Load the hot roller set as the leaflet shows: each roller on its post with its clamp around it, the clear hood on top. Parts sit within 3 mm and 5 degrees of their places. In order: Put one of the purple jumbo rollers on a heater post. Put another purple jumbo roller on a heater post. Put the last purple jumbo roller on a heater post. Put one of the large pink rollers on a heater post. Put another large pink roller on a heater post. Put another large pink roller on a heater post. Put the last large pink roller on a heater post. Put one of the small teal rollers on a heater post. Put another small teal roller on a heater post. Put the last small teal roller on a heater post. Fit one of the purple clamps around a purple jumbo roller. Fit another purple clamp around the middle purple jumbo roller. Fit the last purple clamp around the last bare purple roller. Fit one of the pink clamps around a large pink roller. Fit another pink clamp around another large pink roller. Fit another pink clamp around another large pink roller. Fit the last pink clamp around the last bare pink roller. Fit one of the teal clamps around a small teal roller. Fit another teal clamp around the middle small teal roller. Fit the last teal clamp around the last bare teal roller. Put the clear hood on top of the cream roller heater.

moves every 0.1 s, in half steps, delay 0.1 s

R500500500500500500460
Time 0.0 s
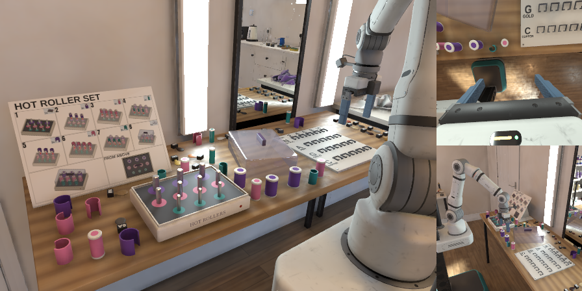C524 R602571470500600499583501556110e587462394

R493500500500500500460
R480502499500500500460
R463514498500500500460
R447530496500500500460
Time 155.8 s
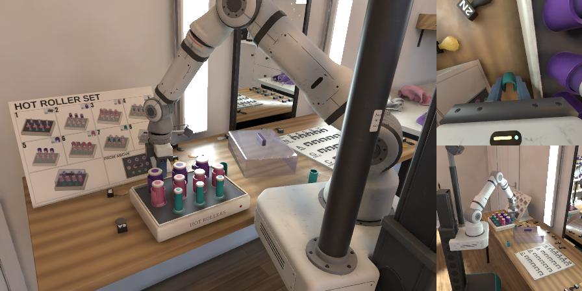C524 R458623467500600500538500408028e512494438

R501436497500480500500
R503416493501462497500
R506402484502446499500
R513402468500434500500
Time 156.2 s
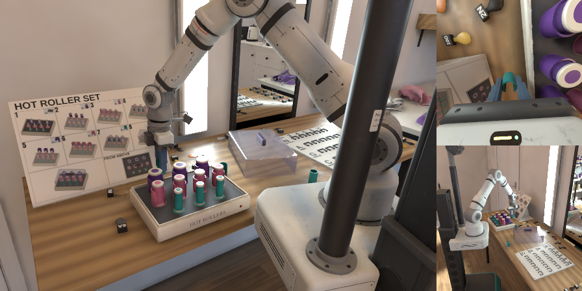C524 R458609466500600500555500417028e520484434

R519414449499428498500
R525432436499426498500
R529454424499426498500
R532468417499426498500
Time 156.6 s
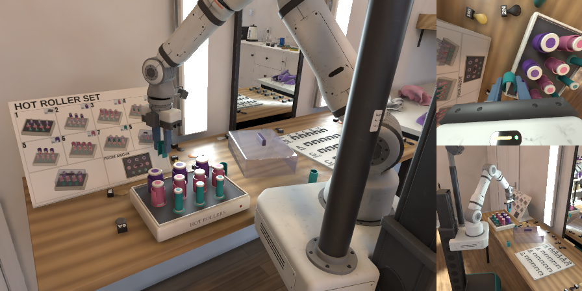C524 R462592455499600500590501456028e530474424

R532480414500426500500
R535486410500426500500
R536490405499426498500
R535494403499430498500
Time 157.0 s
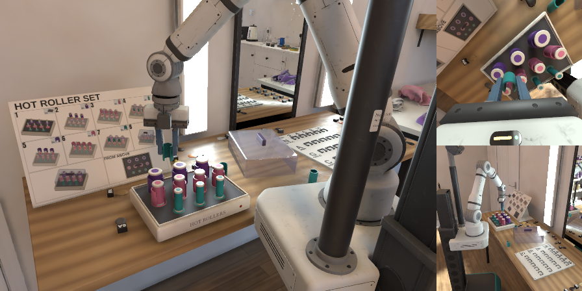C524 R469588439500600500600500503028e536469417

R533502412499440498500
R528510427499454498500
R520520451497468499500
R510522472497480499500
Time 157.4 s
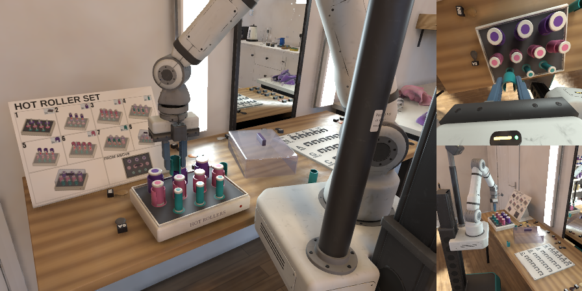C524 R476588420501600500589499546028e542466409

R504516488
R501506497500498500500
R500500500
hold
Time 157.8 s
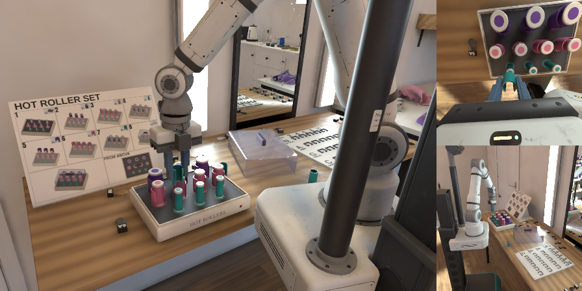C524 R477592416501600499584500554028e541466408

R500502500
R502510503500498500500
R503518505500494500500
R501516504
R498512501
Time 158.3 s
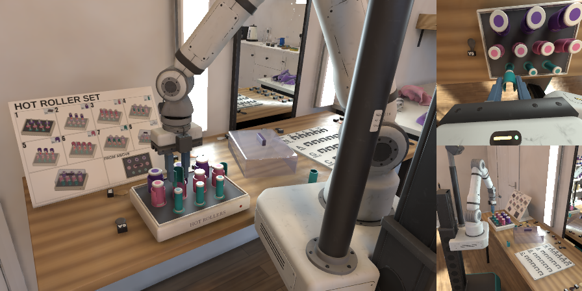C524 R477594417501600499583500556028e540467408

R500516500
R500526500
R500540500
R500550500
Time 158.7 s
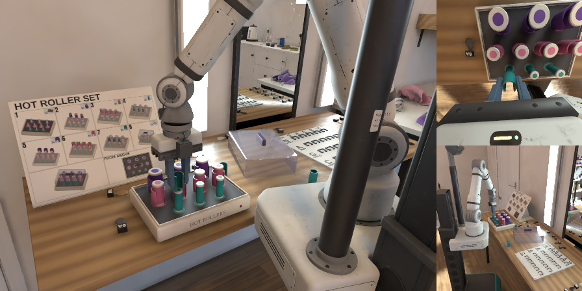C524 R477599417501600499583500556028e535469409

R502554499
R502552499
R500542500
R500528500
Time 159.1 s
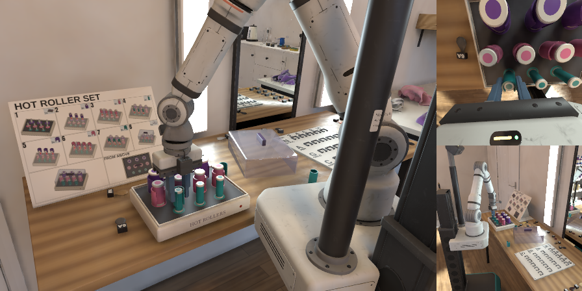C524 R477609417501600499583500556028e528473410

R500514500501500502500
hold
hold
R500502500500500500512
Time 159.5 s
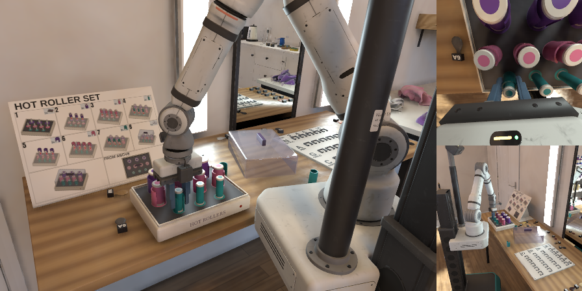C524 R477612417500600500583500556028e526474410

hold
hold
hold
R500496500
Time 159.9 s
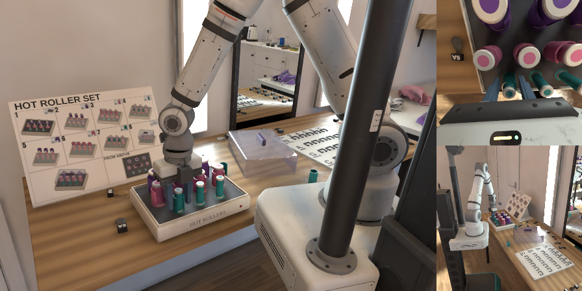C524 R478613417500600500583500556040e525475410

R500482500
R500464500
R502438503500504500500
R508420509499508498500
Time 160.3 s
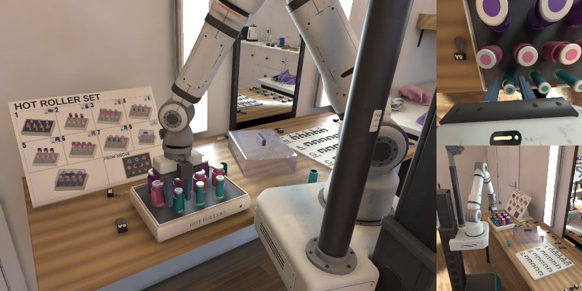C524 R477609417500600500583500556040e528473410

R529422529499514498500
R551440553499518498500
R566470572496522498500
R572496582496524498500
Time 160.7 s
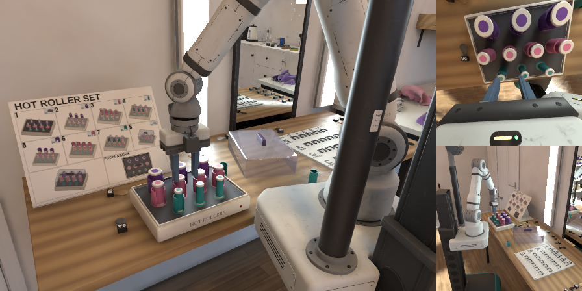C524 R483594423500600499588500548040e543465411

R568512589499526498500
R563518593499528498500
R553518599498530497500
R544518605496530498500
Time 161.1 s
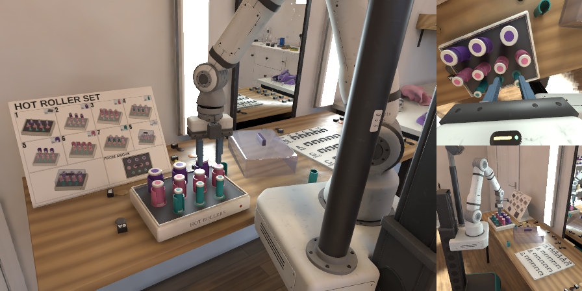C524 R497595441501600496595501531040e550464418

R534518607497528499500
R523518609499526498500
R516524609499526498500
R511534605499524498500
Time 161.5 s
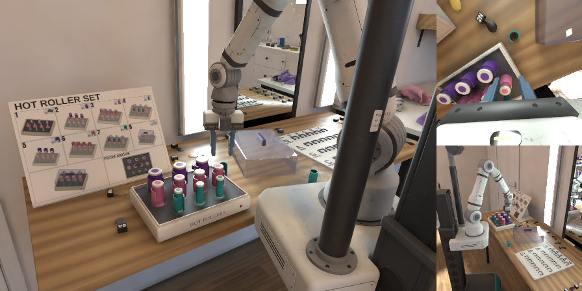C524 R505599466500600493600500508040e548468433

R508546581500520500500
R503554556500514500500
R501550531500510500500
R502540513500506500500
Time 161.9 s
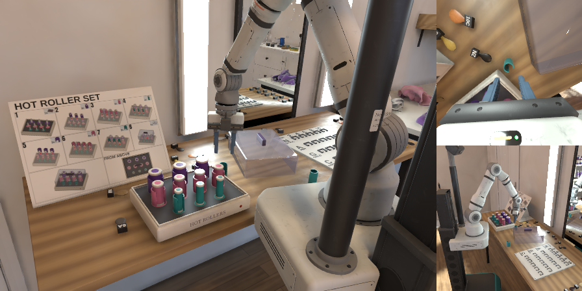C524 R507607480499600491600500496040e544474443

R502520503
R500506500
hold
hold
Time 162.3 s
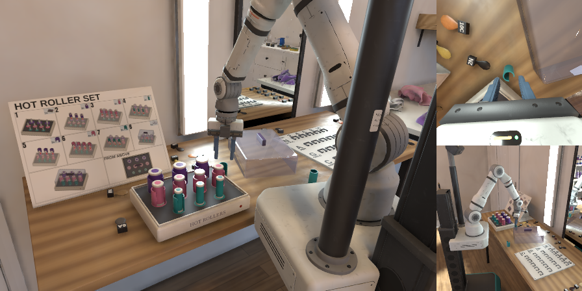C524 R507612482499600491600500493040e542477447

R499516498500498500500
R498532497500496500500
R497546499
R500548500
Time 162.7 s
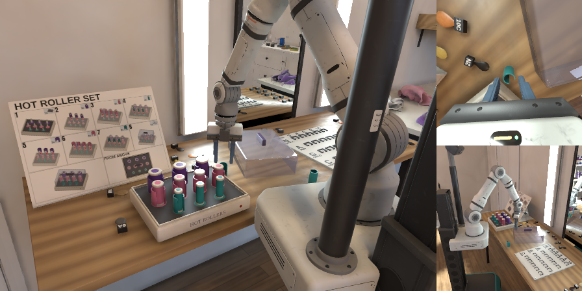C524 R507617482500600491600500495040e540479449

R500538500
R500522500
R500508500
hold
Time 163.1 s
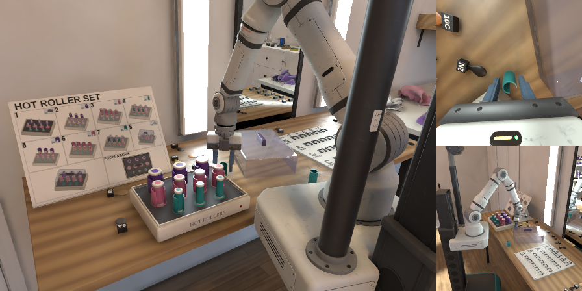C524 R507624482499600491600500495040e536483453

hold
R500500500500500500480
hold
hold
hold
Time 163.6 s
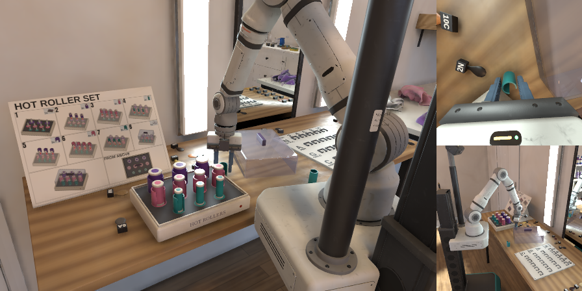C524 R507624482499600491600500495029e536483453

hold
hold
R500496500
R500484500500500500490
R500466500
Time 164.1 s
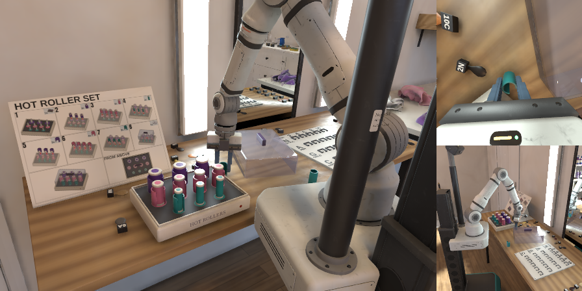C524 R507623482499600491600500495028e536483453

R501440497
R498418494
R495404482500502500500
R491402465
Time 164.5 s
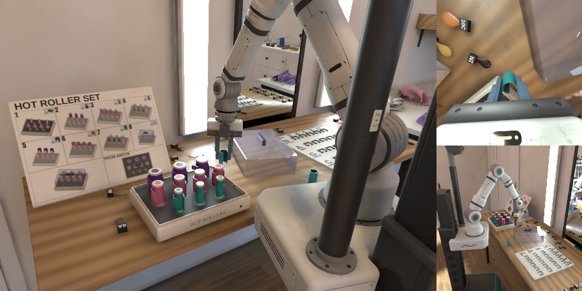C524 R506607480499600492600500494028e544474443

R483414442
R477430422499502498500
R473450408
R472466399
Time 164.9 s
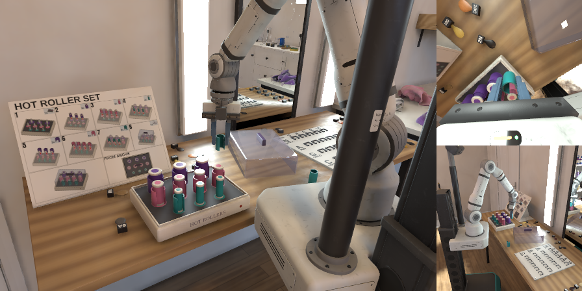C524 R503592468500600492600500493028e550467431

R470478395
R468486392498502501500
R469494391
R470498395497502499500
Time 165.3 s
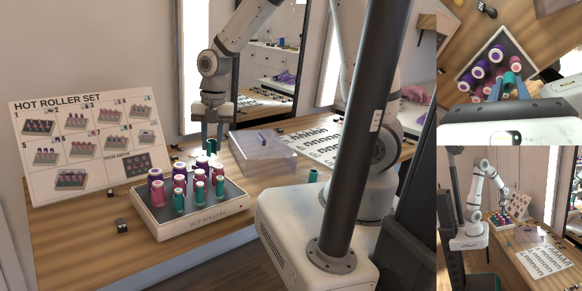C524 R496588445500600492600499492028e553463419

R473506408497502499500
R477512424
R484520450
R491522472
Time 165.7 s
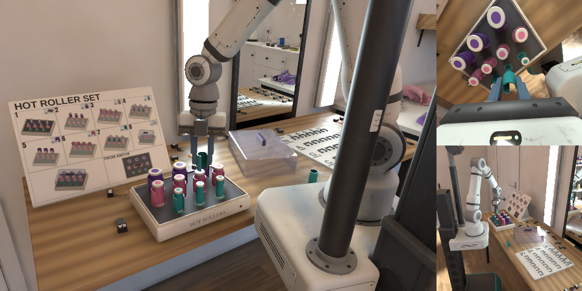C524 R491589427500600492600499491028e551462413

R497516488
hold
hold
hold
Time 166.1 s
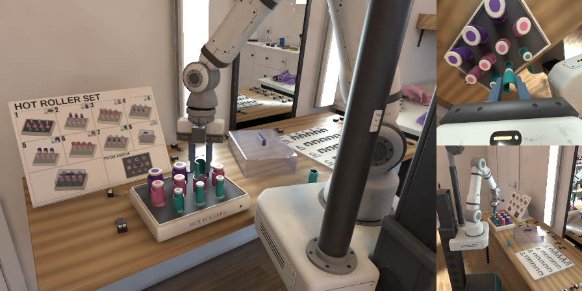C524 R491592425500600491600499491028e549463412

R498512501
R497526499
R497532499
R500532500
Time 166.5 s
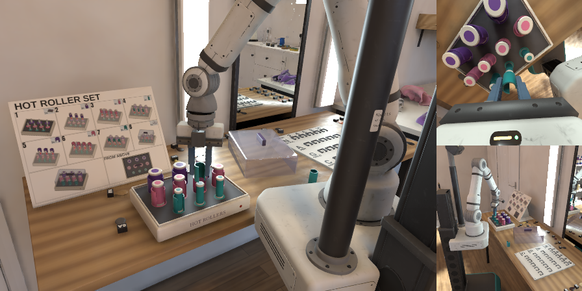C524 R490595425500600491600499491028e547464413

R502538499
R500548500
R500554500
R500552500
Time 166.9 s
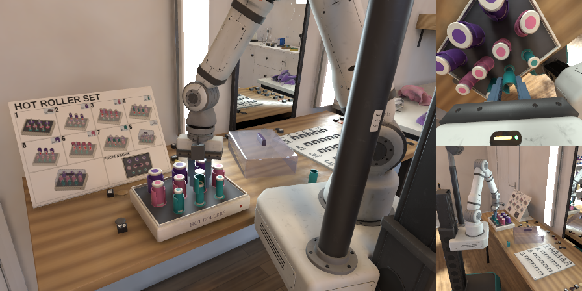C524 R490606425500600491600499491028e537468416

R502542499
R500530500
R500514500
hold
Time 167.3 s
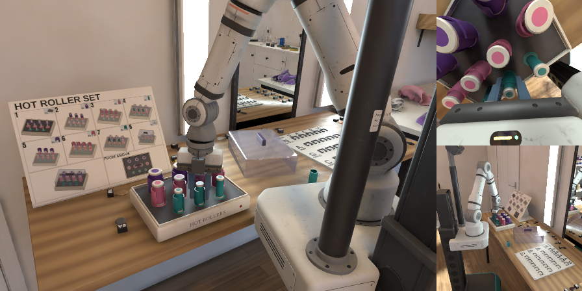C524 R490612425500600491600499491028e532472417

R500502500
hold
R500502500500500500512
hold
hold
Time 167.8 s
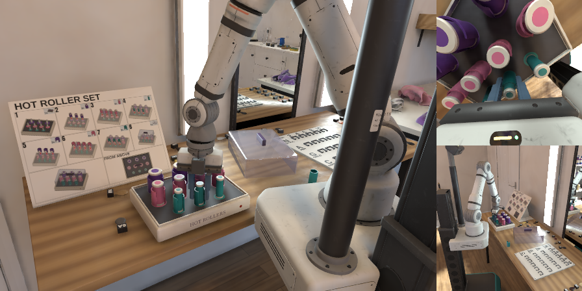C524 R490613425500600491600499491029e532472417

hold
R500496500
R500482500
R500464500500498500507
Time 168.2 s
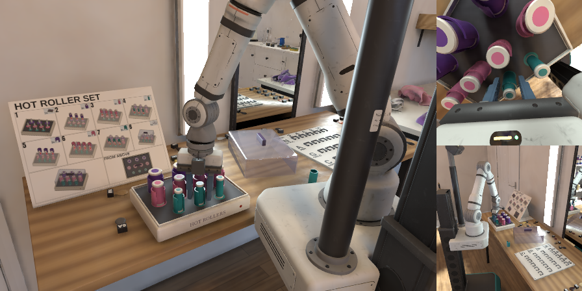C524 R490613425500600491600499491040e532472417

R504438502500496500500
R511422510500494500500
R534426530498490501500
R559444554497484499500
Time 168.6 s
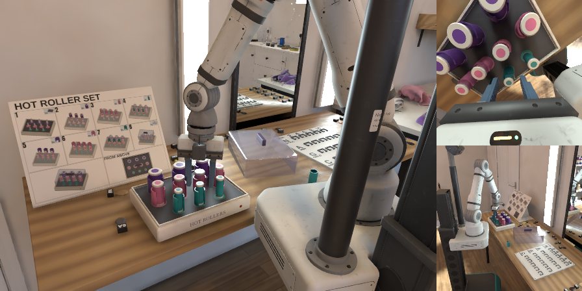C524 R492599426500600491600500495047e546464415

R576472570497480499500
R582496575499478498500
R586510573499478498500
R590516572499476498500
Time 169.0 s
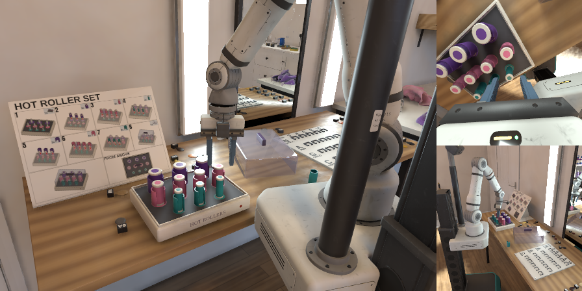C524 R506594439501599489600500507047e555462417

R593518569499474498500
R595520565499474498500
R599520560498474497500
R603518555498474497500
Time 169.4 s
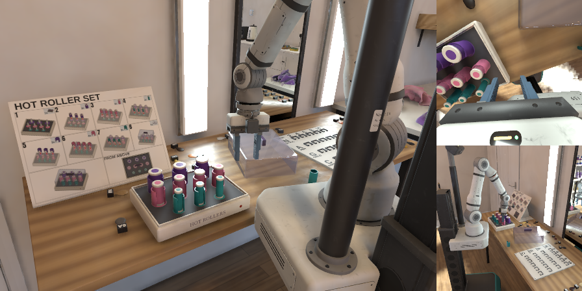C524 R527597454503599487596501527047e561462425

R605518551499472498500
R606518545499474498500
R610518540499474496500
R611520538499476496500
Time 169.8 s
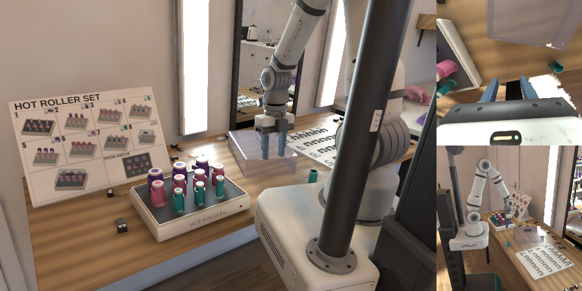C524 R546600463505599486590501543047e566462430

R610522533499478496500
R607524528499480496500
R592528524501482497500
R574532518499486498500
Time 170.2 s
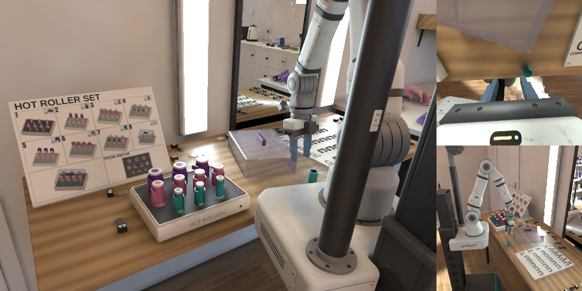C524 R569605470509599486582501557047e573464437

R549534513499490498500
R527530509501494497500
R509518503
hold
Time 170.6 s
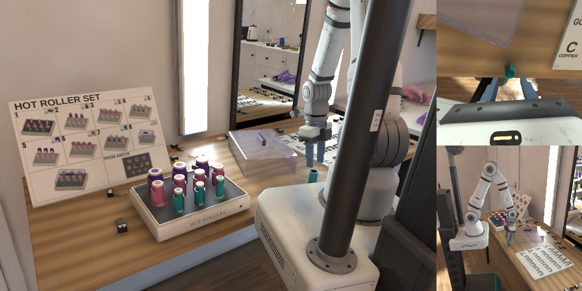C524 R581612473510599486577501563047e577468446

hold
hold
R499516498500496500500
R499534498500494500500
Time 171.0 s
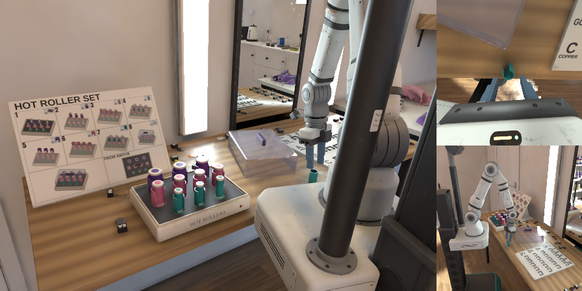C524 R581612473511599487577500563047e577468447

R497546499
R498548501
R500538500
R500524500500500500473
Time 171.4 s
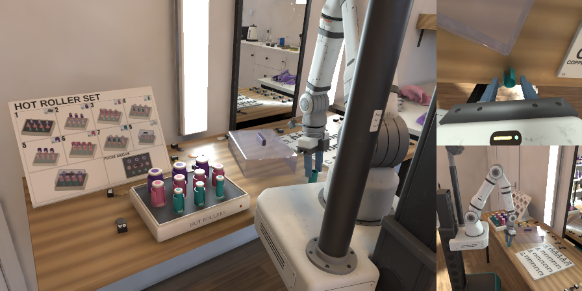C524 R580622473511598487576500565047e576474458

hold
R500502500
hold
hold
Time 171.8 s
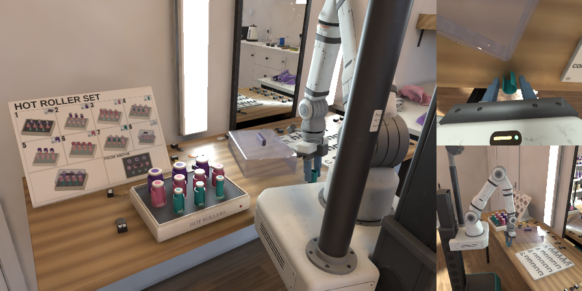C524 R580624473511598487576500566038e575475460

hold
R500496500
R500484500
R496468498500496500500
